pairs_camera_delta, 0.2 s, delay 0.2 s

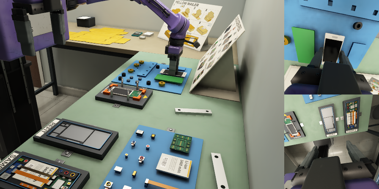R -226 -118 539, -4 89 46, -34 42 -84, 94. L 147 -112 1079, -4 89 46, 34 -42 84, 54. Base. Camera 411, 4 -89 -46

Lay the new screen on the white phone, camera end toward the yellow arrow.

R: position x=+0 y=+0 z=+0 | L: position x=-3 y=-28 z=-19 grip=-4 | base forward=+0 left=+0 turn_left=+0.0
